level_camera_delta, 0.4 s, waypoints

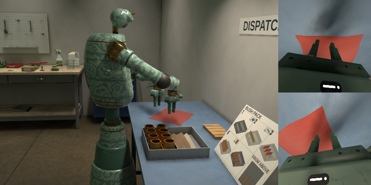R 237 555 1668, 0 100 0, -70 -1 -71, 36. L 146 556 1837, -1 100 -1, 70 1 71, 36. Base. Camera 634, 0 24 97, 100 -1 0

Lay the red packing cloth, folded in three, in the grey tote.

R553497470500467500500 L453495398500466500500 B500500500
